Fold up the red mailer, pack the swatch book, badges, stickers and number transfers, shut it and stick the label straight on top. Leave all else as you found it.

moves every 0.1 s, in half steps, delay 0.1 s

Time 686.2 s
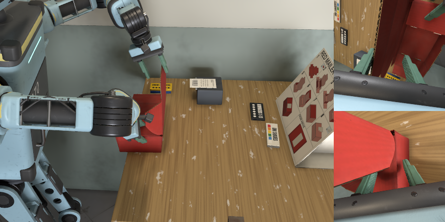C535 R476710514533581549511548413056e466624423 L488665543534594499406534504060e435613612

L489502501
hold
hold
hold
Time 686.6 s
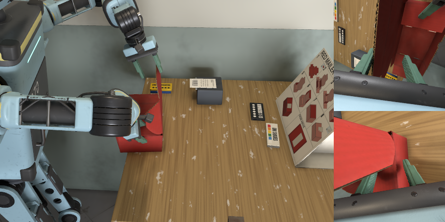C535 R476710514533581549511548413057e466624423 L485665543534594499406534504060e433612614

R500504500497500500500
R500508503484500499500
R500512503470500500500
R502514504464500497500
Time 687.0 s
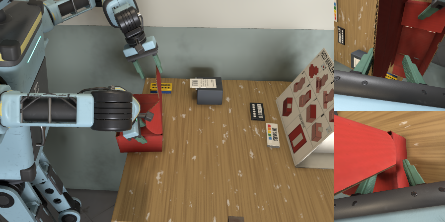C535 R476711515534584543512541410056e466622426 L485665543534594499406534504060e433612614

R500514506464502497500e496464588
R497516503464508495500e492478590
R497518503466512490500e489496584
R494518503467514489500e485516573
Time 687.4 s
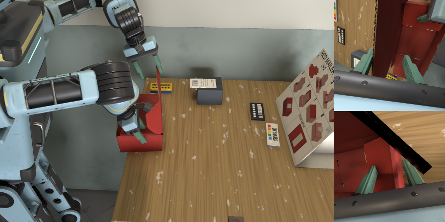C535 R475713516538591519509517402056e465615444 L485665543534594499406534504060e434612614

R494520503470514489496e487534559
R496522499481508488500e493544531
R497528494494502489496e500548506
R501526493499500489500e501544496
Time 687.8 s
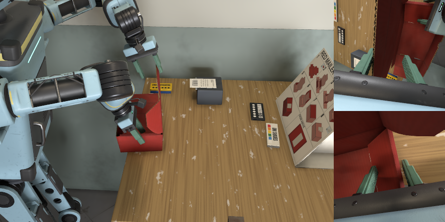C535 R474717516546589500502499400049e463621456 L485665543534594499406534504060e434612614

R501526493501500490497e501538496
R500524494500500494500e501534496
R500524494e501532493
R501516496
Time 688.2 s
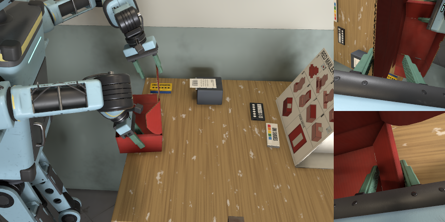C535 R474722515551586501502500400046e463628455 L485665543534594499406534504060e434612614

hold
hold
hold
R500502492500500500493
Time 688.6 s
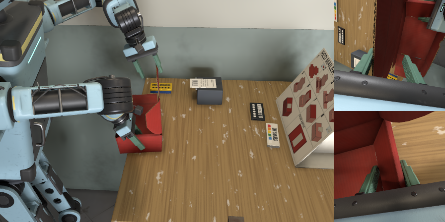C535 R474723515551586501502500400046e464631454 L485665543534594499406534504060e434612614

R501500484
R502500483
R502498486497500500493
R508498491 L506500500
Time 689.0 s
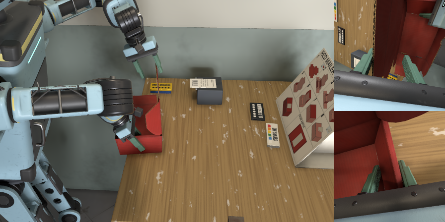C535 R475723512552586501502500400034e464630452 L485665543534594499406534504060e434612614

R514500496500502500493 L513500501
R517502496500502500500 L517502499
R515500498500500500493 L516502501
R510498498 L510500501
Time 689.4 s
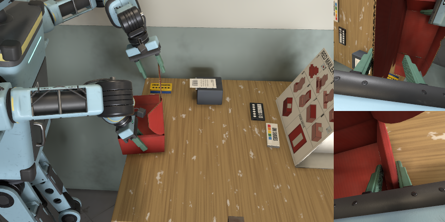C535 R477723511551586501502500400024e465630450 L487665543534594499406534504060e434612613

R503496500497502500493
R500496500
R500496500499500499493
R500498500
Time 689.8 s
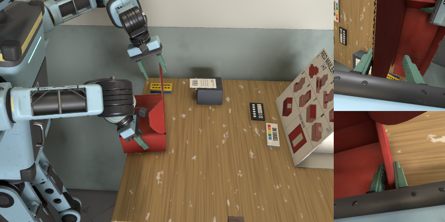C535 R478722511552586501502500400015e465630450 L488665543534594499406534504060e435612613

R500500500500500500494
hold
R500500500499500501496
hold
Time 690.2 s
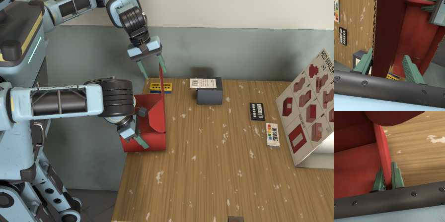C535 R478722511552586501502500400009e465629450 L488665543534594499406534504060e435612613

R499500501500502500497
R499500501500502500497
R500500500500500500497
hold
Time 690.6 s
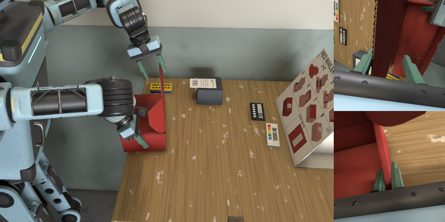C535 R478722511552586500502499400009e465630450 L488665543534594499406534504060e435612613

R500504500
R500510500
R500514500
R499514499
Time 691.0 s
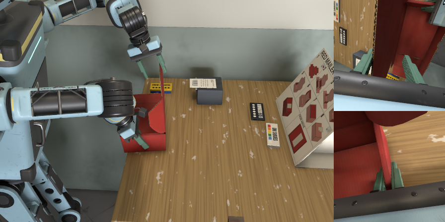C535 R478723511552586501502500400009e465630450 L488665543534594499406534504060e435612613

R499518499
R499522499
R499526499499500499508e498512511
R496530499
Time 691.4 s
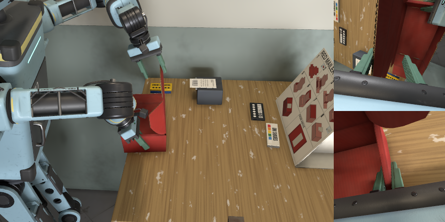C535 R479723511551586501502500400009e464631449 L488665543534594499406534504060e435612613

R497532500
R500528500
R501532499
R501534499e494536503
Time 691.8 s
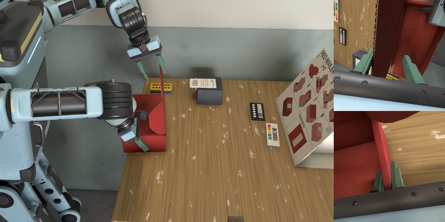C535 R478726511549587501502500400010e464632450 L488665543534594499406534504060e435612613

Re494536503
hold
hold
hold
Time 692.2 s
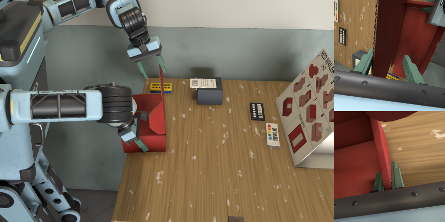C535 R478726511548588501502500400009e464634449 L488665543534594499406534504060e435612613

R504512498498500490490
R504494498498500490535
R504490498
R503492500
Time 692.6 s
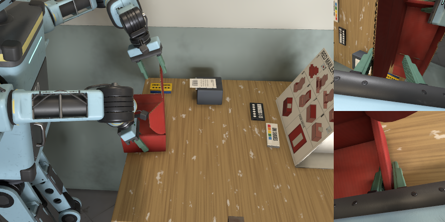C535 R478725511549587501502500400022e465633449 L488665543534594499406534504060e435612613

hold
R500498500
hold
hold
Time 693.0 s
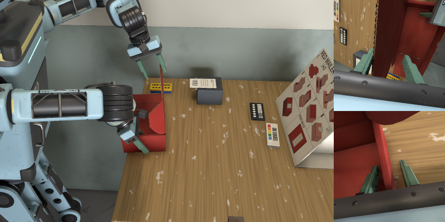C535 R478724511552586501502499400044e464633449 L488665543534594499406534504060e435612613

hold
hold
hold
hold
R499504501
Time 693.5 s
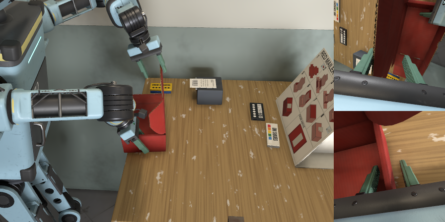C535 R478724511552585500502499400044e464633449 L488665543534594499406534504060e435612613

hold
hold
hold
R493462499499498516500e506464484 L519498503500492500500
R484426497499498528500e510438466 L533492508500484500500
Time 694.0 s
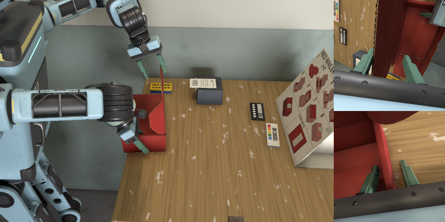C535 R478724511552585500502499400044e464633449 L488665543534594499406534504060e435612613

R481420497499498534500e508442461 L524470506500488500500
R476440497497496536500e505460467 L507454504
R476456500497488530500 L502448510499498501500
R479468502494478522500 L504452520496500502500
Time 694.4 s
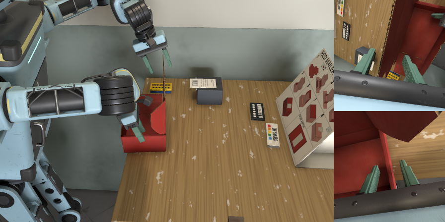C535 R474709510531595500505499400044e466621442 L493659544534594501406534497059e436609611

R483482504494472516500 L510468533494502503500
R485490505495468512500 L518480543492502503500
R485494505495466509500 L522488550490502505500
R486496504493466507500 L522488550490502505500
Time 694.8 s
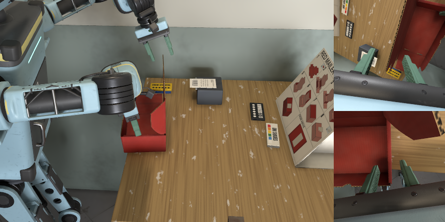C535 R470704511518598502525497403044e466619440 L495651551532595497405532496059e432608615

R487496505493466505500 L522488547492502503500e481500518
R487496505495466506500 L524488548492504503500
R487498505495466506500e499494507 L522488550490504505500
R487500505495468506500e498494509 L522492550492502506500
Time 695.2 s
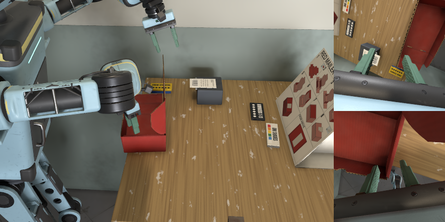C535 R467703512513599501550495414044e466618441 L500648562529595490404529496059e428609619

R487500505496466504500 L518502549490502505500
R489498503494466503500 L511516545490502505500
R487500505494466503500 L505534542490500508500
R489500506496466502500 L500540538489500506500
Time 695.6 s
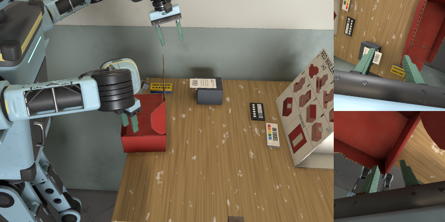C535 R464703513510600501571494430044e466618442 L504649573525595482403524496059e425611622

R487502505497466503500 L499544537489500506500
R486504506496466502500 L497544536489500506500
R488504508496466502500 L497544536489500506500
R489504506497466500500 L497544536489500506500
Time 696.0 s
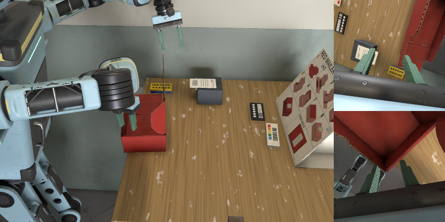C535 R462703515508600500587493451044e466618444 L504658581520595474402519494059e422617625

R489504506497466500500e499496510 L499542537490500508500
R489506506497466500500e499496513 L500542535490502508500
R489504509497466500500e498498511 L497544536489502506500
R489504509497466500500 L497544536489500506500
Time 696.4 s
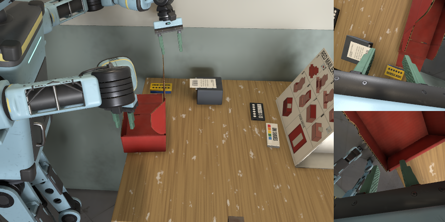C535 R459704516508600500597492476044e465618446 L504667589514593466401513493059e421622626

R490504508497466500500 L499542537490500508500
R490506505497468500500 L499542534490500508500
R494502503499480501500 L501524520
L500506506
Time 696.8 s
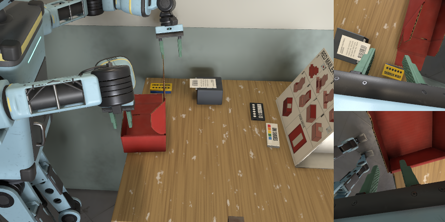C535 R457705518508600500600492501044e465619448 L503677597509591459401507493059e421627626

hold
R499500499
R500506500500500500494 L500502500
R501534501
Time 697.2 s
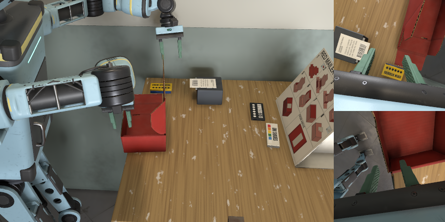C535 R456705518507600500600493504044e465619448 L503677598509590458401507493059e421627626

R503562503500502500494
R504574501e497542516
R504570501501500499494
R501542501
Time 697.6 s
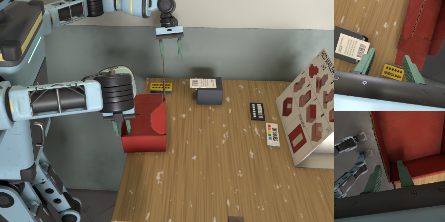C535 R457716518507600500600493504033e465626450 L503678598509590458401507493059e421627626

R500514500
hold
R500500500500500500494 L500500500
hold
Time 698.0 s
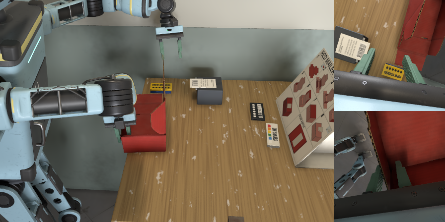C535 R457721518508600501600492504027e464629451 L503678598509590458401507493059e421627626

R500500500500500500494
hold
R500500500500500500495
hold
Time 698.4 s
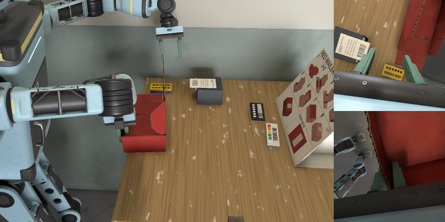C535 R457721518508600501600492504015e464629451 L503678598509590458401507493059e421627626

R500500500500500500497
hold
R500500500500500500497
hold
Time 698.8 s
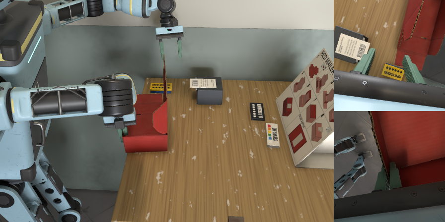C535 R457721518508600501600492504004e464629451 L503678598509590458401507493059e421627626

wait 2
R501500499499500501500
R503500500499500510504
R504500496499502518500
R496502475498504514500
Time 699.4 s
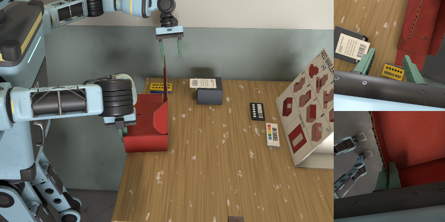C535 R458721518505600501600495504002e464630451 L503677598509590458401507493059e421627626

R489502452499506504500
R486500441499508501500
R486500441499508501500e508486453
R484502443500508503500e506486454
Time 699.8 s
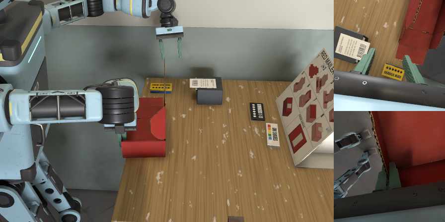C535 R456721510500600500600500500003e466630442 L503678598509590458401507493059e421627626

R484502443501508501500 Le500492500
R484500443500508500500
R486502447499508501500
R491502468
